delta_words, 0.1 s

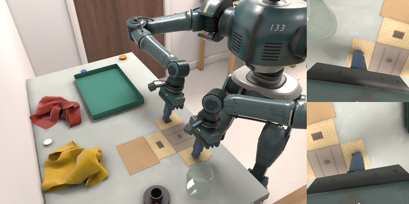R 14 658 762, -24 96 -11, -44 0 90, 0. L 105 658 571, -23 97 -11, -44 0 90, 0. Base. Camera 674, -3 61 80, 100 5 0

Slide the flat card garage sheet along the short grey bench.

R left 2 down 2 away 21 tipaway 0 open 1 L left 3 down 2 away 22 tipaway 0 B500500500
